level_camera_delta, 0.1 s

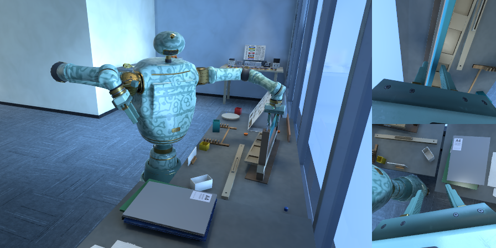R -215 362 1037, 47 88 3, 6 1 -100, 56. L 526 518 1411, 0 100 0, -91 0 43, 31. Base. Camera 744, 1 35 94, 100 -2 0

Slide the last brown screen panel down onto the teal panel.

R500500500 L500456500500500500504 B500500500
